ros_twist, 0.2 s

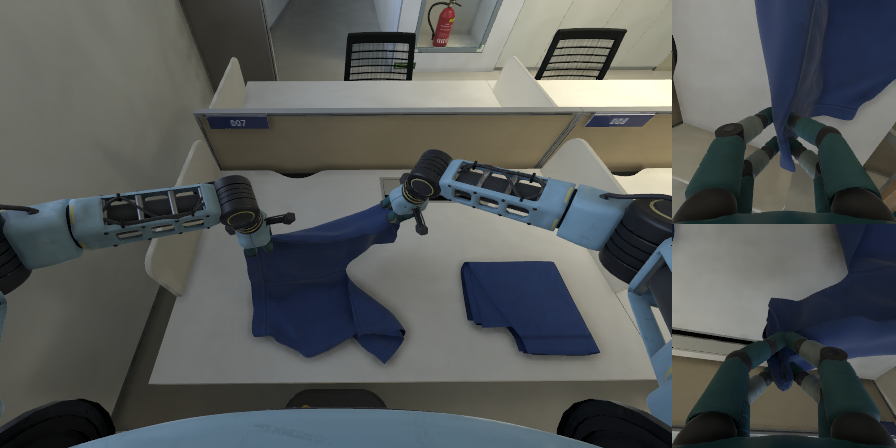R 563 -159 995, 31 7 -95, -23 97 0, 0, tips 19 -2 131, 19 6 132, -19 8 130, -19 -9 130. L 474 180 995, 22 5 -97, -95 -20 -23, 0, tips 19 -1 129, 19 -14 134, -19 -8 133, -19 8 133. Base. Head 0 55. Camera 127 0 1572, 57 0 -82, 0 -100 0

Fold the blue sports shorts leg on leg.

right_twist: {linear: {x: 0.073, y: 0.023, z: -0.070}, angular: {x: 0.01, y: 0.03, z: 0.00}}
right_gripper: {position: 0.000}
right_thumb: {thumb_x: 0.000, thumb_y: 0.000, thumb_z: 0.000}
right_index: {index_x: 0.000, index_y: 0.000, index_z: 0.000}
right_middle: {middle_x: 0.000, middle_y: 0.000, middle_z: 0.000}
right_ring: {ring_x: 0.000, ring_y: 0.000, ring_z: 0.000}
left_twist: {linear: {x: 0.074, y: 0.024, z: -0.073}, angular: {x: 0.00, y: 0.00, z: 0.00}}
left_gripper: {position: 0.000}
left_thumb: {thumb_x: 0.000, thumb_y: 0.000, thumb_z: 0.000}
left_index: {index_x: 0.000, index_y: 0.000, index_z: 0.000}
left_middle: {middle_x: 0.000, middle_y: 0.000, middle_z: 0.000}
left_ring: {ring_x: 0.000, ring_y: 0.000, ring_z: 0.000}
cmd_vel: {linear: {x: 0.000, y: 0.000}, angular: {z: 0.00}}
head: {pan: 0.00, tilt: 0.00}
